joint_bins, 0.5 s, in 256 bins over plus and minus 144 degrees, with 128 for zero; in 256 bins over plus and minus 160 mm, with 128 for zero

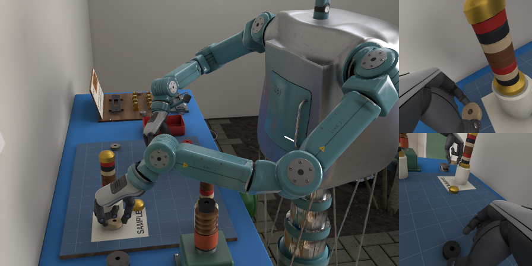R joints 30 60 -44 110 75 -44 14, 422 -202 52, -19 38 -91, 90 45 0, 31, tips 15 15 124, 15 78 125, 6 43 74. L joints 55 15 -41 68 32 -64 31, 643 111 81, -1 -21 -98, -100 8 0, 15, tips 15 -24 124, 16 -66 125, 6 -43 71. Torso joints 355. Base. Camera 784 952 696, -35 -84 -42, -93 38 1

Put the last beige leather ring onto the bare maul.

128 128 128 128 128 128 128 81 128 128 128 128 128 128 128 128 128 129 137 131 145 145 117 116 0 128 128 128 128 129 128 128 128 124 127 128 128 128
